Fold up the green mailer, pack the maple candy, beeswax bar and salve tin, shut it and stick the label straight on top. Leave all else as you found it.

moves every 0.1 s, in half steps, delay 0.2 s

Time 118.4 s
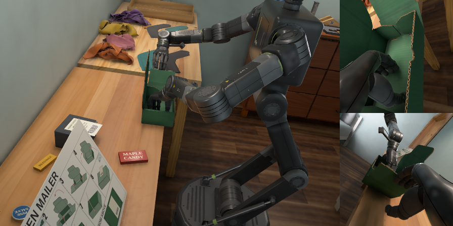C532 R511671616498582443497443418055t515513624i521581625m504583625r487582621l473584609e583629666 L514691552500600499551499414054t515488624i521419626m504419625r487418621l473416609e547619460

R497488446491496499500 Li500499500
R499492445491498499500e489510483
R499500445491500499500e494512483
R499506445494500500500e493514481
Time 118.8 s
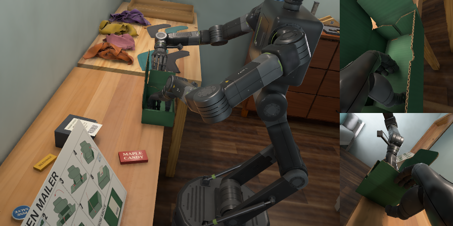C532 R510669605501580440501440420054t515513624i521581625m504581626r487582621l473584609e580631662 L514691552500600499551499414054t515488624i521419626m504419625r487418621l473416609e548619460

R499510447494500500500
R499514451m500500499 Lm500497501
R500524453
R500532460
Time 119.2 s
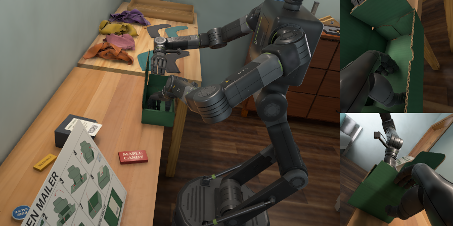C532 R510670594501577436501436423053t515513624i521581625m504581626r487582621l473584609e578634658 L514691552500600499551499414054t515488624i521419625m504418625r487418621l473416609e548619460

R501526474m500503501
hold
Li501500500
hold
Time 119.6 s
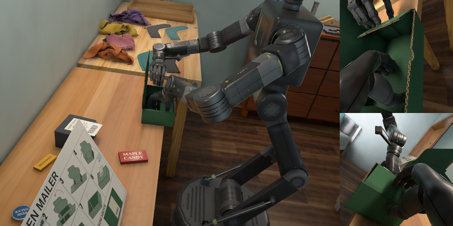C532 R510675586501576435501435424053t515513624i521581625m504580624r487582621l473584609e577637653 L514691552500600499551499414054t515488624i521419625m504418625r487418621l473416609e548619460

R499500498m499502500
R500504494511498500500t500505500i500495500m500496500r500495500l500496500 Lm499498501
R501510485530494501500m500495500
R502518482546492502500i500495500r500495500l500496500
